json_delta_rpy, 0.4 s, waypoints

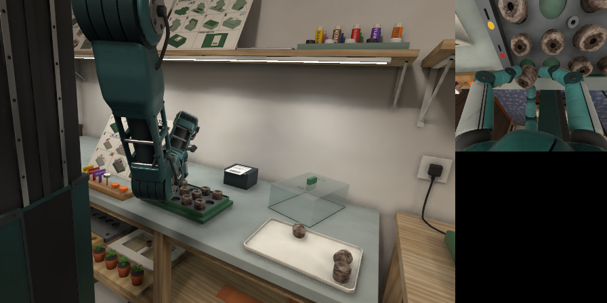R 3 446 85, -17 0 -98, 46 -88 -8, 35, tips 0 -28 152, 20 12 151, -23 13 152. Base. Camera 289 -395 421, -9 97 -24, 99 12 7

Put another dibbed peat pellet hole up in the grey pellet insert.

{"arm": {"position": {"x": -8.7, "y": 2.5, "z": -13.2}, "rotation": {"roll": 0.3, "pitch": 2.0, "yaw": 0.5}, "grip": 0.14, "thumb": {"thumb_x": 0.0, "thumb_y": 3.2, "thumb_z": -0.9}, "index": {"index_x": 0.3, "index_y": 0.5, "index_z": 0.0}, "middle": {"middle_x": 3.8, "middle_y": -2.3, "middle_z": -1.4}}}
